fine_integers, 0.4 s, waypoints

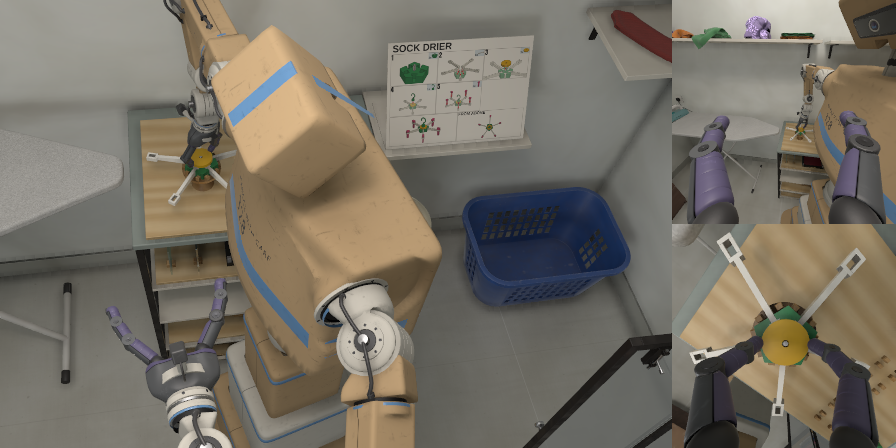R 33 -546 125, 7 -18 -98, -91 -42 1, 52, tips 0 -33 146, 0 36 146. L 275 126 672, -12 -99 -7, -99 12 6, 126, tips 0 75 146, 0 -74 147. Base. Camera 343 622 1567, -31 -48 -82, -90 42 9
3341,-54646,12495,25420,-16223,2421,5209,0,-3268,14608,0,3601,14644,27511,12638,67159,11997,-12757,10467,12610,0,7457,14601,0,-7410,14652,0,0,0

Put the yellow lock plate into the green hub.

3402,-54619,11801,25416,-16220,2422,3757,0,-2281,14407,0,2187,14430,27509,12612,67162,11989,-12759,10477,12610,0,7458,14600,0,-7410,14652,0,2,0
